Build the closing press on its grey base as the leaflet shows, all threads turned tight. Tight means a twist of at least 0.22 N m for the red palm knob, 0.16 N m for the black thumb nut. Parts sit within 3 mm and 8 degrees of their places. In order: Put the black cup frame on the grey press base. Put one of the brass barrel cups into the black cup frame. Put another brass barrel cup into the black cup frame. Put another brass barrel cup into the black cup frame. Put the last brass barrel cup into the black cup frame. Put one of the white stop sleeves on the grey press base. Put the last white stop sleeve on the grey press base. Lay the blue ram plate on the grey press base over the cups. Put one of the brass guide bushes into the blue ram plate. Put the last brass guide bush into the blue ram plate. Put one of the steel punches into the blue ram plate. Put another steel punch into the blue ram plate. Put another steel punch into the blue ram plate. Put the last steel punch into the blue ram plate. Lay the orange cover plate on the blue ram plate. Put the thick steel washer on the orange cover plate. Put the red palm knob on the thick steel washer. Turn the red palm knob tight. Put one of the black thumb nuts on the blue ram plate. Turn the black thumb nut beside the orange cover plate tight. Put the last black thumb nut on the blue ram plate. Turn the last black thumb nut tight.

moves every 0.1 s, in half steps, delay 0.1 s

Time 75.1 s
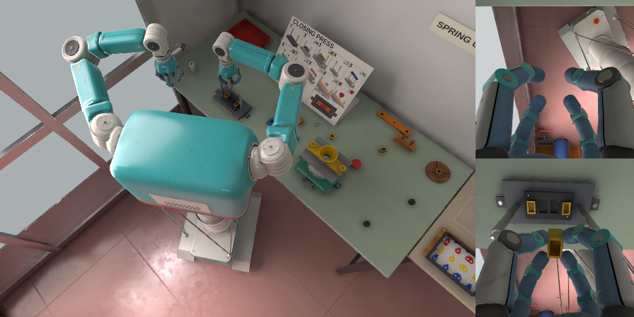C567 R477777460505600495504495400020t500484623i519500623m500517623r482500622e537724422 L422745445500600500600500499033t500523623i523500623m500477623r477500623e351707445

R494572503488500486500i491499496m501493497r507499497
R505568495i491499496m501493497r507499497
R507562493498500498500i491499496m501493497r507499497
R507560491i491499496m501493497r507499497
R507556491i491499496m501493497r507499497
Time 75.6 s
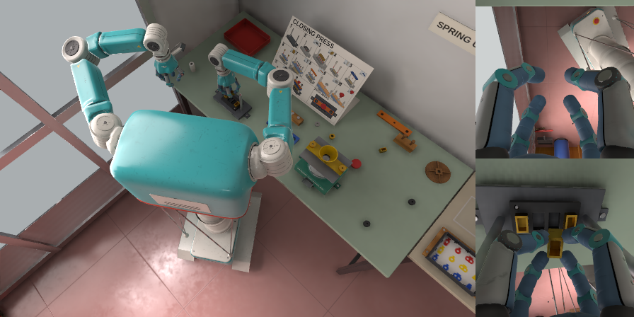C567 R476796460513598486504486401020t500484623i519500623m500517623r482500622e526733423 L422745445500600500600500499033t500523623i523500623m500477623r477500623e351707445

R505532493i491499496m501493497r507499497
R504508497i491499496m501493497r507499497
Ri491499496m501493497r507499497
R500496498i491499496m501493497r507499497
Ri491499496m501493497r507499497
Ri491499496m501493497r507499497
Ri491499496m501493497r507499497
R500494498i491499496m501493497r507499497
Ri491499496m501493497r507499497
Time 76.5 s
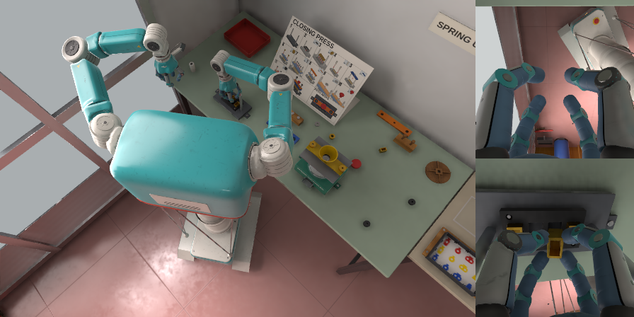C567 R477802459513598487504486401020t500484623i519500623m500517623r482500622e526738422 L422745445500600500600500499033t500523623i523500623m500477623r477500623e351707445

Ri491499496m501494497r507499497
Ri491499496m501494497r507498497
Ri491499496m501493497r507498497
R500500498i491499496m501493498r507498498
R502504498i491499496m501493498r507498498
R502506498i491499496m501493497r507498497
R502506498i491498496m501493497r507498497
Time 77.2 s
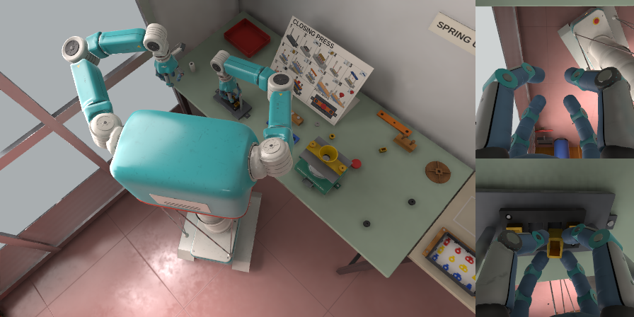C567 R477803459513598487504486401020t500484623i519500623m500517623r482500623e526738422 L422745445500600500600500499033t500523623i523500623m500477623r477500623e351707445

R499508496t500505498i491498496m501493497r507498497
R499508496498500498500i491498496m501493497r507498497
R502506498i491498496m501493497r507498497
R500502498500500500500i491498496m501494497r507498497
R500502498i491498496m501494497r507498497
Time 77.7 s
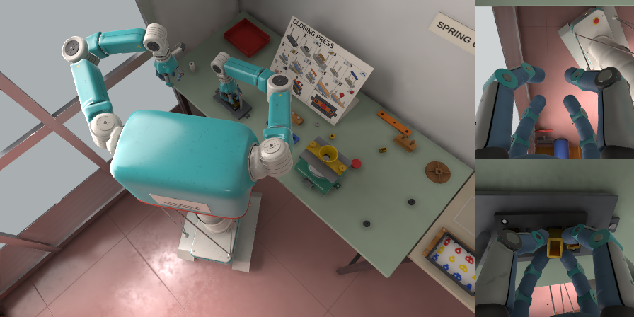C567 R478805459514598485503485401021t500483623i519500623m500517623r482500623e526739422 L422745445500600500600500499033t500523623i523500623m500477623r477500623e351707445

R500502498i491498496m501494497r507498497
R498502500i491498496m501494498r507498497
Ri491498496m501494498r507498497
Ri491498496m501494498r507498497
R500496498i491498496m501493497r507498497
